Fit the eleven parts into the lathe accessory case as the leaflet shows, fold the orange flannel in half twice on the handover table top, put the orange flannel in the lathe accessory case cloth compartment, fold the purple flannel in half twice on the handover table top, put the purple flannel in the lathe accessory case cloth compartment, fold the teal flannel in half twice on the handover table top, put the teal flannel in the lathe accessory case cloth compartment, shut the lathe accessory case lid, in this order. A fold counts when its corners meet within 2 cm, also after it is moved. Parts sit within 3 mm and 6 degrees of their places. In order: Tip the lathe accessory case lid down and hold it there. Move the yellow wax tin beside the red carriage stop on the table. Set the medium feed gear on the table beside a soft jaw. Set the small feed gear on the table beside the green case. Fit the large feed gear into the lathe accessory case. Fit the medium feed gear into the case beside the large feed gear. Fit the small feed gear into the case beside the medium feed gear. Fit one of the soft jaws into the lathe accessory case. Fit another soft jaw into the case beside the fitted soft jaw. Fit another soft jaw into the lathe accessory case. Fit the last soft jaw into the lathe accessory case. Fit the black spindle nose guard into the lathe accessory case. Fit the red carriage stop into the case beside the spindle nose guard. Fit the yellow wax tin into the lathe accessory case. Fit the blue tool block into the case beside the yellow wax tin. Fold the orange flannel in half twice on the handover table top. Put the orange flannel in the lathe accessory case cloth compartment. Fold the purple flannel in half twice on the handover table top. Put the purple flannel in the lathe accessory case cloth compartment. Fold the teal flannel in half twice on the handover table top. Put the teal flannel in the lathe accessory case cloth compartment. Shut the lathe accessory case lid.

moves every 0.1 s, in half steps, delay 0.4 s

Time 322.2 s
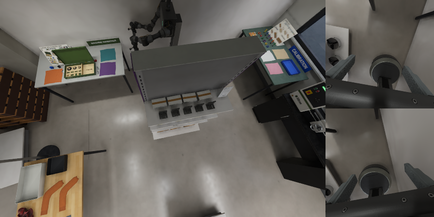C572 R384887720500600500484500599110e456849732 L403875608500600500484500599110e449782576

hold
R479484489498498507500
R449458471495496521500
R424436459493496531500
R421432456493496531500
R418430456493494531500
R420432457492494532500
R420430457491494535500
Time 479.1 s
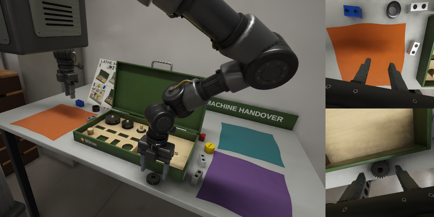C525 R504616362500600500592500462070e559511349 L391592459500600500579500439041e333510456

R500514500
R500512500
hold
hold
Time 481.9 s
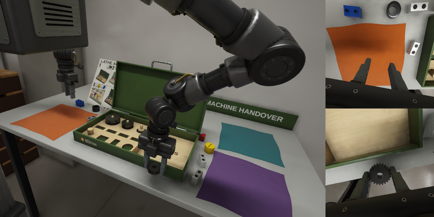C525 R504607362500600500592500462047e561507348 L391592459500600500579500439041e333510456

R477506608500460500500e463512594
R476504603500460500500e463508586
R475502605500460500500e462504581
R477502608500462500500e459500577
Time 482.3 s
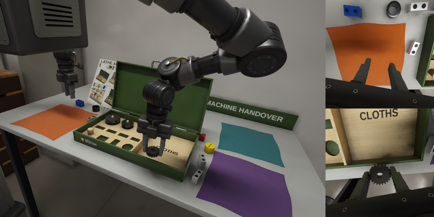C525 R501600375500600500597500477047e559507363 L391592459500600500579500439041e333510456

R477504606500462500500e458498572
R478504604502462500500e457496568
R478504604502460500500
R477504595502462500500
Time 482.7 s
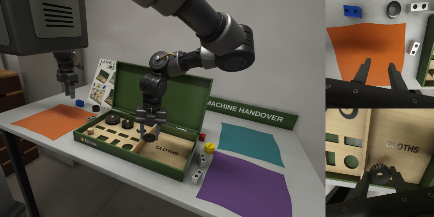C525 R496601396500600500600500506047e551509381 L391592459500600500579500439041e333510456

R481508570500476498500
R483512545500490498500
R485514527
R485514521
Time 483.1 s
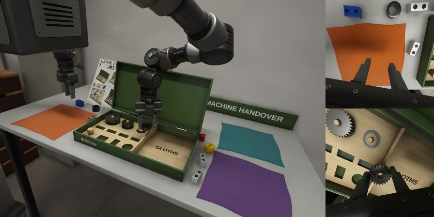C525 R492602418500600499594500533047e542508395 L391592460500600500579500439041e333510456

R485516519
R486514517
R491508510
hold
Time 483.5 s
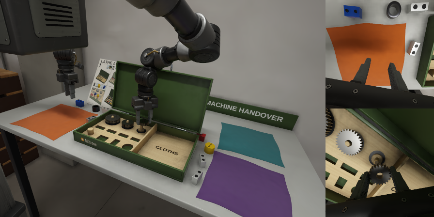C525 R488605429500600499590500543047e536509402 L390592460500600500579500439041e333510456

hold
hold
hold
R500502500
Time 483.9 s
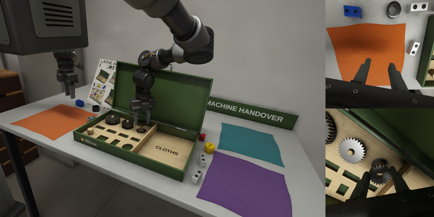C525 R485607433500600500590500543047e532511404 L391592460500600500579500439041e333510456

R500506500
R500508500
R500508498
R500506498
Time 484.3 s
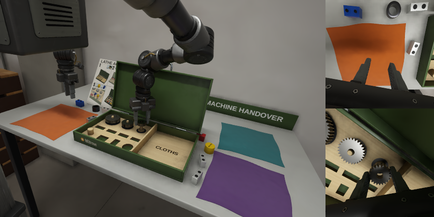C525 R486607432500600500590500543047e532511404 L391592459500600500579500439041e333510456

R500506500
R500506500
R500506500
hold
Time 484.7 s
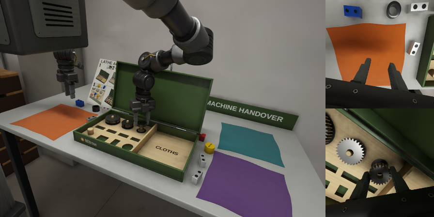C525 R486609432500600500590500543047e532512404 L391592460500600500579500439041e333510456

hold
hold
R498504500
R498508500
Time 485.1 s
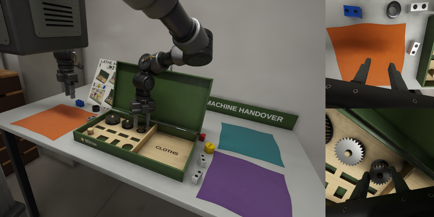C525 R486610432500600500590500543047e531513404 L391592460500600500579500439041e333510456

R500510498
R500508500
R500510500
R500510500
R500508498
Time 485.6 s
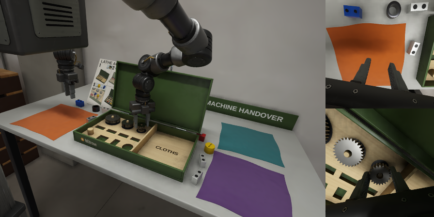C525 R485612432500600500590500543047e531514404 L391592460500600500579500439041e333510456

R500506500
R500506500
hold
hold
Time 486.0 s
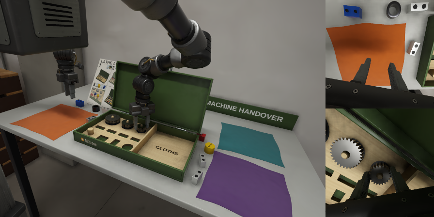C525 R486614432500600500590500543047e530515403 L391592460500600500579500439041e333510456

hold
R500502500
hold
R500500500
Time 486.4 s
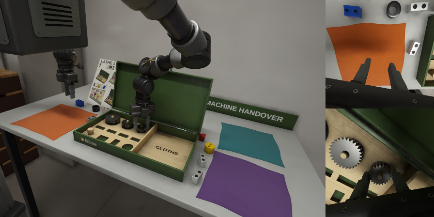C525 R486614432500600500590500543047e530515403 L390592459500600500579500439041e333510456

hold
hold
R500502500500500500510
hold
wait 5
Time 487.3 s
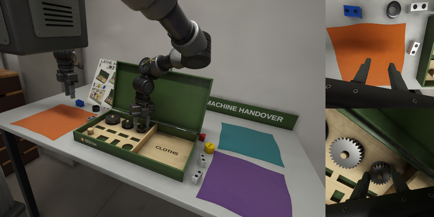C525 R486614432500600500590500543048e530515403 L391592459500600500579500439041e333510456

hold
R500492500 L514504495e513494505
R500484500 L525508491e526488510
R500480500 L531510489e534484512
R502480499 L531510489e534480512
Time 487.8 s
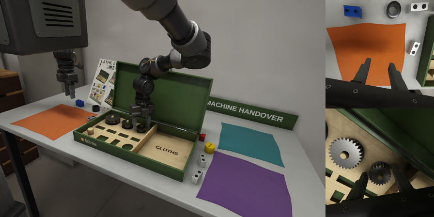C525 R486614432500600500590500543057e530515403 L391592460500600500579500439041e333510456

R503476495 L531510489e535482510
R507472489 L529510488e535484508
R515466481 L529510488e537484509
R525462473 L531508489e537484507
